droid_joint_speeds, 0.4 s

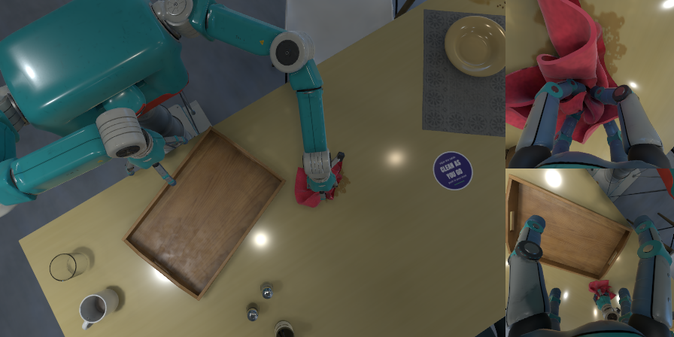R joints 125 28 -74 79 126 -98 -8, 352 31 331, 0 0 -100, 0 100 0, 126, tips 0 -73 123, 72 0 123, 0 72 123, -72 0 123. L joints 93 56 -115 69 -78 45 89, 629 391 22, 35 8 -93, 48 84 25, 10, tips 0 10 122, 16 0 121, 0 -14 121, -13 0 122. Torso joints 560. Camera 603 154 1106, -14 7 -99, 52 85 -1

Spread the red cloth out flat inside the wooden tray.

[0.01, -0.01, 0.00, 0.00, 0.00, 0.00, 0.00, 0.00, 0.000, 0.000, 0.000, 0.000, 0.000, 0.000, 0.000, 0.000, 0.000, 0.000, 0.000, 0.000, -0.27, -0.26, 0.29, -0.91, 0.33, 0.21, -0.73, 1.00, 0.000, 0.000, 0.000, 0.000, 0.000, 0.000, 0.000, 0.000, 0.000, 0.000, 0.000, 0.000, 0.000]
